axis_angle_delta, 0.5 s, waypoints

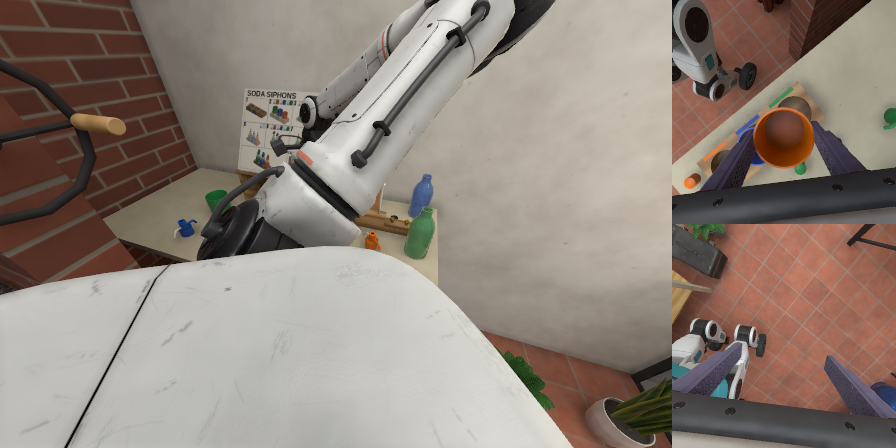R 264 -352 298, 0 0 -100, 0 -100 0, 128. L 106 552 170, -16 -8 -98, -49 87 1, 80. Base. Head 79 38. Camera 86 85 532, 15 77 -62, 98 -19 0

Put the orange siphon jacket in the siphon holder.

right position: 0.0 0.0 0.0; rotation: 1.00 0.05 0.00 0.1
left position: 12.8 -7.7 1.4; rotation: -0.14 -0.09 -0.99 4.4; gripper: 6.9
base: 0.0 0.0 0.0
